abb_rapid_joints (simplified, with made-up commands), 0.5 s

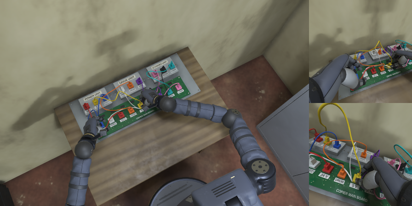R joints 55 21 -61 87 31 -66 69, 637 -6 47, 5 36 -93, 100 -7 3, 3, tips 15 35 125, 16 60 127, 7 45 63, -10 43 56, -22 42 51. L joints 50 56 -43 104 72 -57 48, 586 207 156, 1 -56 -83, -100 0 -1, 14, tips 15 -27 124, 15 -67 125, 7 -43 74, -10 -40 66, -21 -39 60. Torso joints 663. Base. Camera 152 223 1489, 30 -19 -94, -47 -88 3
T_ROB_R: MoveAbsJ [55.1,20.5,-61.4,87.4,31.0,-65.5,69.5], v10, fine, tool0;
T_ROB_R: g_MoveTo 2.7;
T_ROB_R: Set_thumb [14.9,34.8,124.8];
T_ROB_R: Set_index [15.9,59.5,127.0];
T_ROB_R: Set_middle [6.9,45.4,63.2];
T_ROB_R: Set_ring [-10.3,43.4,55.9];
T_ROB_R: Set_little [-21.7,42.0,50.7];
T_ROB_L: MoveAbsJ [50.3,56.1,-43.4,103.8,71.9,-57.0,48.0], v10, fine, tool0;
T_ROB_L: g_MoveTo 13.6;
T_ROB_L: Set_thumb [14.9,-26.7,124.4];
T_ROB_L: Set_index [15.1,-67.3,125.4];
T_ROB_L: Set_middle [6.6,-43.2,74.5];
T_ROB_L: Set_ring [-10.0,-40.0,66.2];
T_ROB_L: Set_little [-21.4,-38.8,59.7];
Set_torso [662.6];
Set_base [0.0,0.0,0.0];

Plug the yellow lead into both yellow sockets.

T_ROB_R: MoveAbsJ [55.4,20.2,-61.4,86.9,31.6,-66.0,69.1], v10, fine, tool0;
T_ROB_R: g_MoveTo 23.1;
T_ROB_R: Set_thumb [14.7,16.6,123.9];
T_ROB_R: Set_index [15.1,77.1,124.9];
T_ROB_R: Set_middle [5.9,44.4,69.2];
T_ROB_R: Set_ring [-10.2,40.7,62.0];
T_ROB_R: Set_little [-20.8,39.8,59.0];
T_ROB_L: MoveAbsJ [49.7,57.8,-42.8,107.5,71.5,-57.6,50.6], v40, fine, tool0;
T_ROB_L: g_MoveTo 28.4;
T_ROB_L: Set_thumb [14.9,-16.7,124.4];
T_ROB_L: Set_index [15.1,-77.3,125.4];
T_ROB_L: Set_middle [6.5,-43.3,74.7];
T_ROB_L: Set_ring [-10.3,-40.1,66.7];
T_ROB_L: Set_little [-21.3,-38.8,59.2];
